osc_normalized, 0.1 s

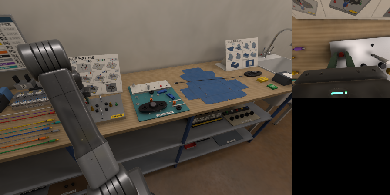R 686 44 45, 20 -4 -98, -17 -99 0, 25. Camera -91 -38 627, 69 -35 -63, -45 -89 0

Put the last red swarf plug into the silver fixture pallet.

[-0.005, -0.039, 0.083, -0.002, 0.001, -0.006, 0.54]
